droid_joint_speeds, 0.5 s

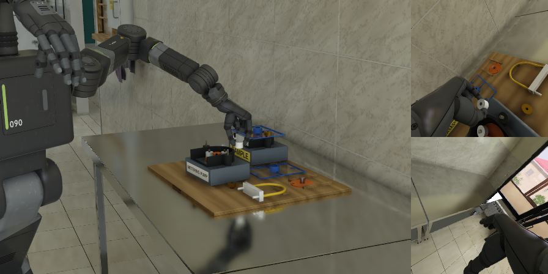R joints 112 42 -66 97 -99 105 -129, 462 -198 451, 0 0 -100, 100 0 0, 96, tips 15 -12 123, 21 106 124, 4 106 125, -13 107 122, -28 104 102. L joints 63 117 -81 117 58 -48 64, 263 613 131, 0 1 -100, -69 -72 -1, 8, tips 15 -30 124, 16 -62 125, 7 -45 63, -10 -42 56, -22 -41 51. Torso joints 361. Camera 1436 -937 616, -63 74 -23, 77 64 -2

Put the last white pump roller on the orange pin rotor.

[0.01, -0.01, 0.00, -0.01, 0.00, 0.00, 0.00, 0.00, 0.000, 0.000, 0.000, 0.000, 0.000, 0.000, 0.000, 0.000, 0.000, 0.000, 0.000, 0.000, 0.000, 0.000, 0.000, 0.05, 0.29, -0.22, 0.35, -0.19, 0.13, 0.10, 1.00, 0.000, 0.000, 0.000, 0.000, 0.000, 0.000, 0.000, 0.000, 0.000, 0.000, 0.000, 0.000, 0.000, 0.000, 0.000, -0.003]
